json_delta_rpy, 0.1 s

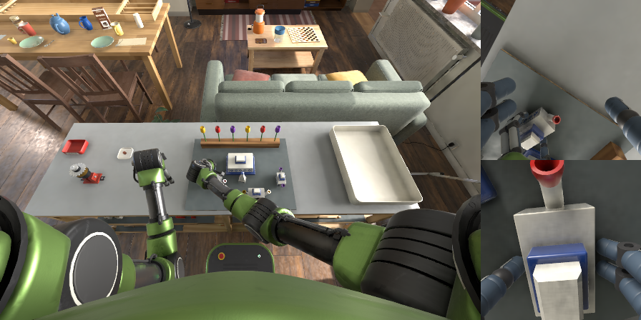R 498 154 834, 0 0 -100, -96 29 0, 65, tips 0 -42 145, 12 41 146, -12 41 146. L 455 334 989, 0 -1 -100, 86 51 0, 85, tips 0 52 145, 12 -50 146, -12 -50 147. Base. Head 0 60. Camera 100 2 1734, 49 0 -87, 0 -100 0

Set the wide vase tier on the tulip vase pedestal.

{"right": {"grip": 0.45, "thumb": {"thumb_x": 0.0, "thumb_y": 1.4, "thumb_z": 0.0}, "index": {"index_x": 0.0, "index_y": -1.4, "index_z": 0.0}, "middle": {"middle_x": 0.0, "middle_y": -1.4, "middle_z": 0.0}}, "left": {"grip": 0.68}}
